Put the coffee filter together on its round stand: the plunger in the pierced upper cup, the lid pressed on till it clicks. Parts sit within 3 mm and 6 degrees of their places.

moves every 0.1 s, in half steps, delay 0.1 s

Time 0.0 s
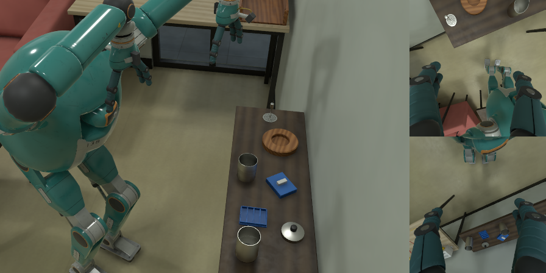C542 R453665471500600500552500585126t500425646i512574647m488574647e420622406 L519661527500600500448500414126t500575645i512426647m488426647e500631593

hold
B501499501
B505495503
B510489507
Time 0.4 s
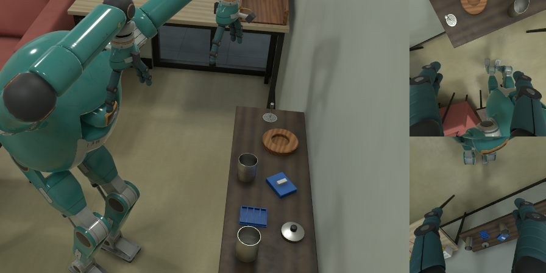C542 R453665471500600500552500585126t500425646i512574647m488574647e420622406 L519661527500600500448500414126t500575645i512426647m488426647e500631593

B515483511
B520478514
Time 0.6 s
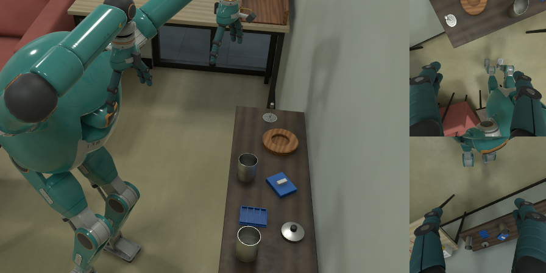C542 R454665470500600500551500586126t500425646i512574647m488574647e421621404 L519660526500600500449500414126t500575645i512426647m488426647e500631591

B524474516
B527471519
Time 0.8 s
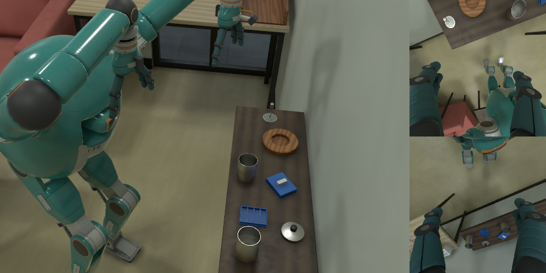C542 R456665465500600500550500587126t500425646i512574647m488574647e425622399 L520660522500600500451500413126t500575645i512426647m488426647e500631587

B529468521
B531466522
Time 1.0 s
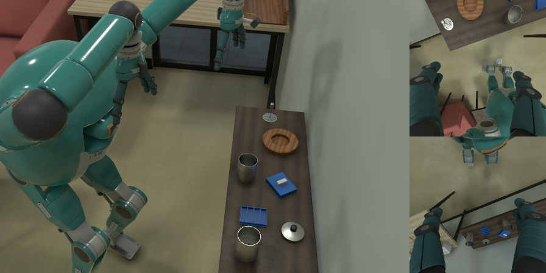C542 R459665458500600500547500588126t500425646i512574647m488574647e430622391 L522661517500600500453500411126t500575645i512426647m488426647e499631582

B533464523
B534464524
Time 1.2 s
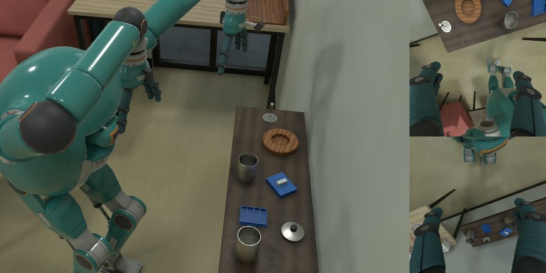C542 R463665451500600500544500590126t500425646i512574647m488574647e436622383 L524661512500600500456500410126t500575645i512426647m488426647e499631576

B534464524
B533465523
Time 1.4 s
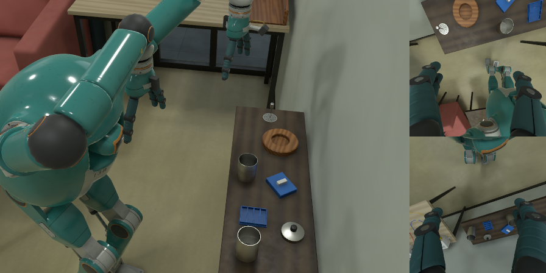C542 R468665442500600500541500591126t500425646i512574647m488574647e443622374 L526660505500600500460500409126t500575645i512426647m488426647e499631569

B530468521
B527471519
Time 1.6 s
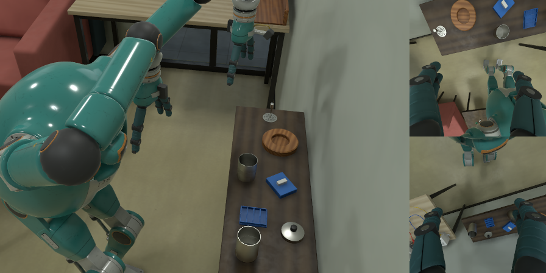C542 R473665435500600500538500593126t500425646i512574647m488574647e450622365 L529661500500600500463500407126t500575645i512426647m488426647e499631563

B524474517
B520478514
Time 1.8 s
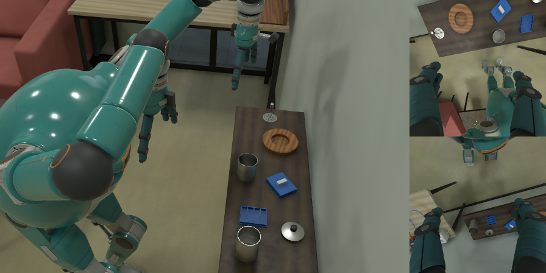C542 R477665428500600500535500594126t500425646i512574647m488574647e456622359 L531661495500600500466500406126t500575645i512426647m488426647e500631557

B516482511
B511488508
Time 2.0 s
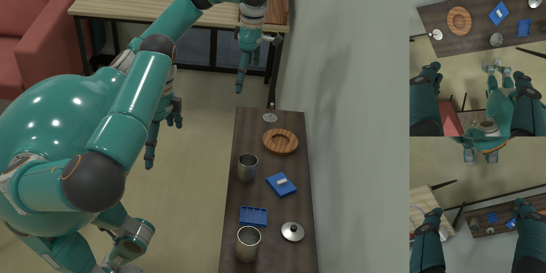C542 R480665424500600500533500594126t500425646i512574647m488574647e461622353 L533661492500600500468500405126t500575645i512426647m488426647e500631553

B506494505
hold
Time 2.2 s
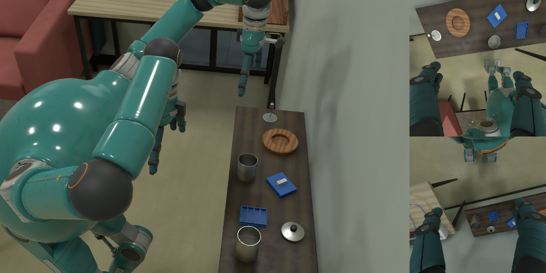C542 R482665421500600500532500595126t500425646i512574647m488574647e464622350 L534661489500600500469500405126t500575645i512426647m488426647e500631550

hold
hold
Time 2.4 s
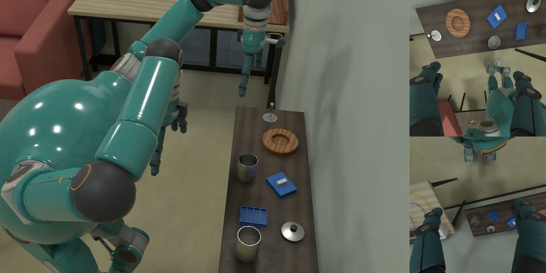C542 R483665421500600500531500595126t500425646i512574647m488574647e465622350 L534661489500600500469500405126t500575645i512426647m488426647e500631550

hold
hold
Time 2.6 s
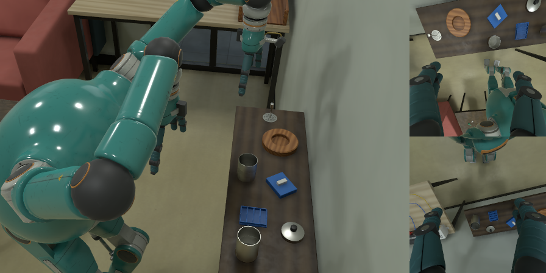C542 R482665421500600500531500595126t500425646i512574647m488574647e464622350 L534661490500600500469500405126t500575645i512426647m488426647e500631550

hold
hold
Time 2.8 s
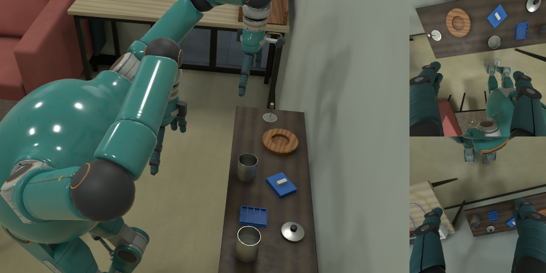C542 R482665421500600500531500595126t500425646i512574647m488574647e464622350 L534661490500600500469500405126t500575645i512426647m488426647e500631550

L501508494500484500500t500492500i500508500m500508500
L503518488500468500500t500488500i500512500m500512500e511508494
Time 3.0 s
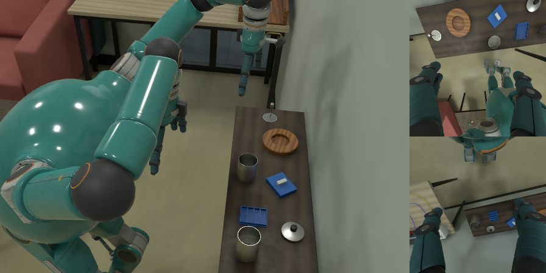C542 R482665421500600500531500595126t500425646i512574647m488574647e464622350 L534661490500600500470500404126t500575646i512426647m488426647e500631550

L504528479500448500500t500489500i500511500m500511500
L506536475500432500500t500491500i500511500m500511500
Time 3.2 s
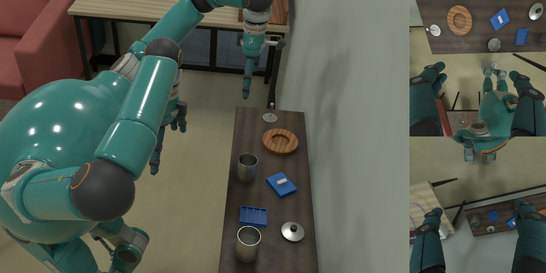C542 R482665421500600500531500595126t500425646i512574647m488574647e465622350 L534663488500600500485500401113t500566646i512436647m488436647e501632550

L505542473500422500500t500493500i500511500m500511500
L506548475500418500500t500494500i500511500m500511500
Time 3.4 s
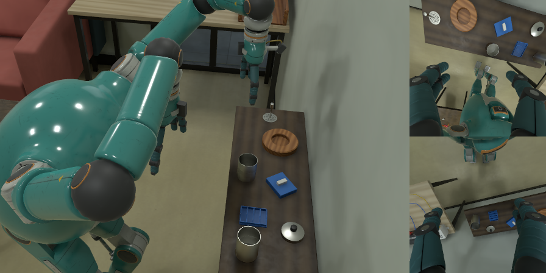C542 R482665421500600500531500595126t500425646i512574647m488574647e465622350 L535667485500600500512500401102t500560646i512442647m488442647e503632549

L504550476500416500500t500494500i500511500m500511500
L504550476500416500500t500494500i500504500m500504500
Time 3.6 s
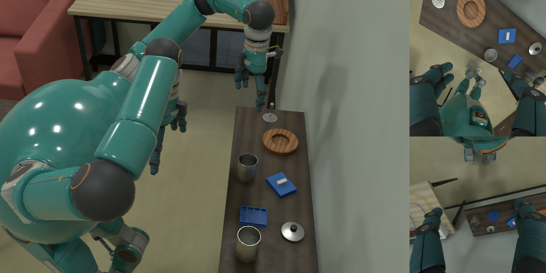C542 R482665421500600500531500595126t500425646i512574647m488574647e465622350 L535673482500600500542500409091t500557646i512449647m488449647e504633548

L504550479500414500500t500493500i500504500m500504500
L505552481500414500500i500499500m500499500
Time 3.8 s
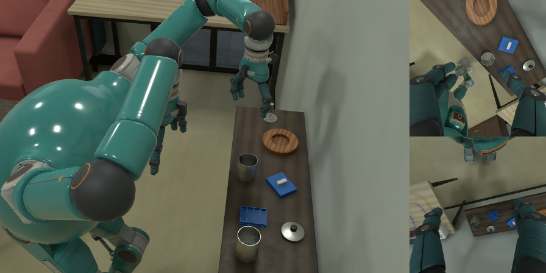C542 R482665421500600500531500595126t500425646i512574647m488574647e465622350 L536678480500600501568501426084t500553646i512452647m488452647e505633547

L504552482498414501500i500507500m500507500
L504552482498414501500t500500499i500502500m500502500
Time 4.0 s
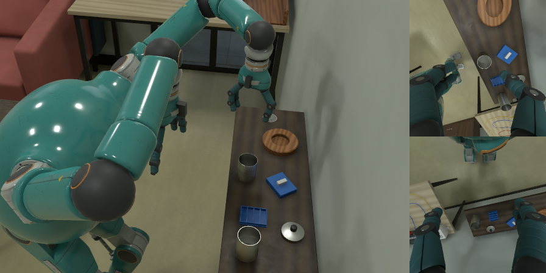C542 R482665421500600500531500595126t500425646i512574647m488574647e465622350 L536684478500600501587501451080t500550646i512453647m488453647e506634546

L504550482500416500500t500497500
L502552483500416500500t500489499i500507499m500507499e510500487
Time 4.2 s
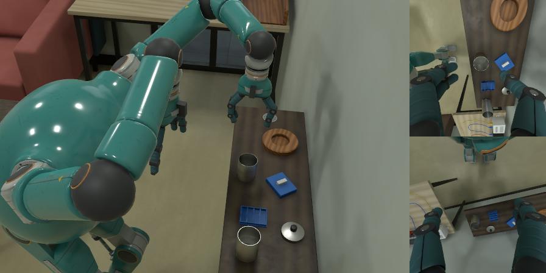C542 R482665421500600500531500595126t500425646i512574647m488574647e465622350 L537689476499600500598501481077t500549646i512456647m488456647e507634545

L502552483500414500500t500497500i500499500m500499500e509496485
L502552483500414500500t500495500i500504500m500504500e510498484
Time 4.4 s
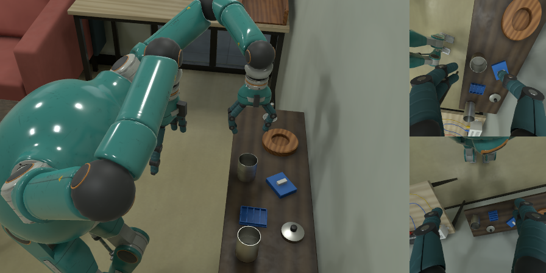C542 R482665421500600500531500595126t500425646i512574647m488574647e465622350 L537695474499600500599501512068t500543645i512458647m488458647e509635543

L503552485500414500500t500503500i500496500m500496500e512502483
L503552485500416500500t500503500e512502483
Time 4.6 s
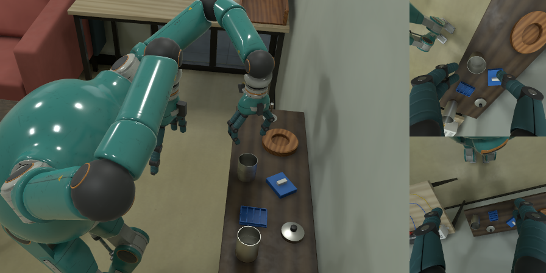C542 R482665421500600500531500595126t500425646i512574647m488574647e465621350 L537701472499600500590500543068t500543646i512458647m488458647e510634542

L502548486500420500500i500497500m500497500
L501544489500426500500
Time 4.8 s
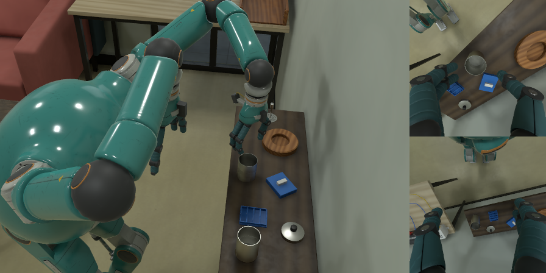C542 R482665421500600500531500595126t500425646i512574647m488574647e465622350 L538706471500600500573500568072t500545646i512456647m488456647e511635540

L503538490500438500500
L501532492500450500500
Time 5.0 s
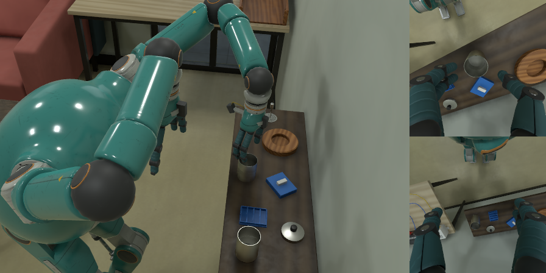C542 R482665421500600500531500595126t500425646i512574647m488574647e465622350 L538711469500600500553500585074t500546646i512455647m488455647e513635538

L501522494500464500500
L502514496500476500500
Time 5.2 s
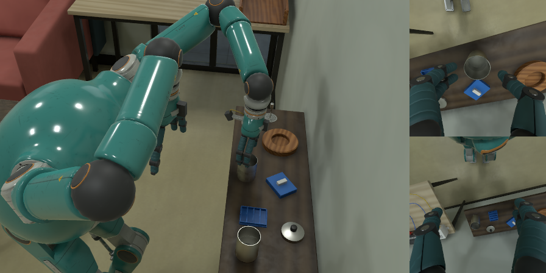C542 R482665421500600500531500595126t500425646i512574647m488574647e465622350 L538714469500600500538500593074t500546646i512455647m488455647e514636536

L500506497500488500500
hold
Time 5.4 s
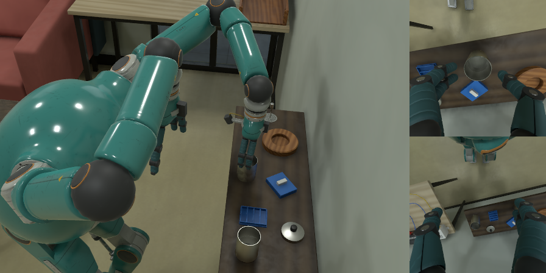C542 R482665421500600500531500595126t500425646i512574647m488574647e465622350 L538715468500600500531500595074t500546646i512455647m488455647e514636536

L500500500
hold
L500502500
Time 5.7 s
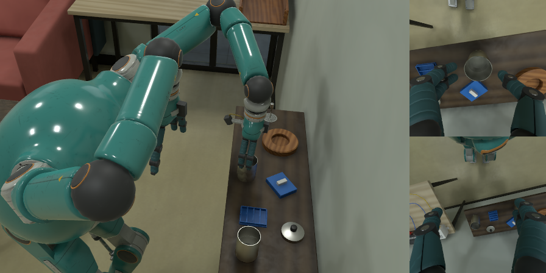C542 R482665421500600500531500595126t500425646i512574647m488574647e465622350 L538715468500600500530500595074t500546646i512455647m488455647e514636535

L500514503
L501526504
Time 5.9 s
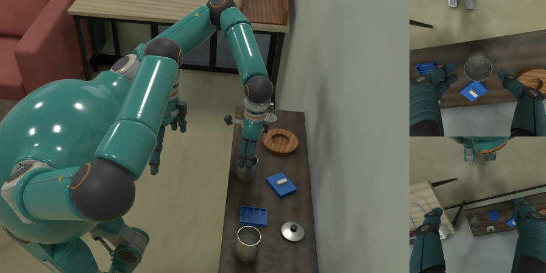C542 R482665421500600500531500595126t500425646i512574647m488574647e465622350 L538716468500600500531500595074t500546646i512455647m488455647e514636536

L501532504e504506499
L501532502t500496500i500504500m500504500e505502496
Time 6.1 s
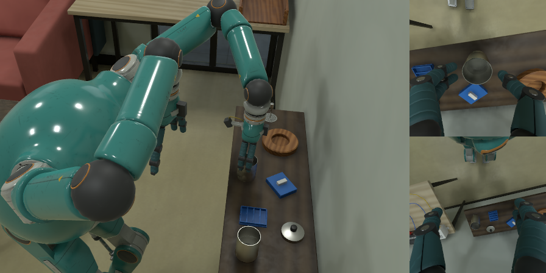C542 R482665421500600500531500595126t500425646i512574647m488574647e465622350 L538719469500600500531500595074t500546646i512455647m488455647e515637536

L500526500t500495500i500505500m500505500
L499518498t500495500i500505500m500505500
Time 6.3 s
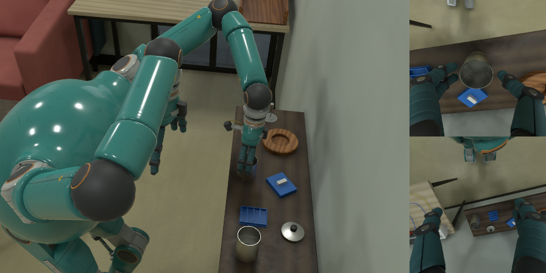C542 R482665421500600500531500595126t500425646i512574647m488574647e465622350 L539722469500600500531500595070t500544646i512457647m488457647e516637535

L498510501t500495500i500504500m500504500
Lt500499500i500501500m500501500
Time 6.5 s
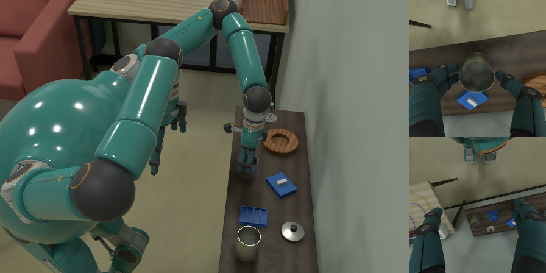C542 R482665421500600500531500595126t500425646i512574647m488574647e465622350 L538724469500600500531500595064t500541646i512460647m488460647e516638534

L500500500
Lt500496500i500504500m500504500
Lt500495500i500505500m500505500
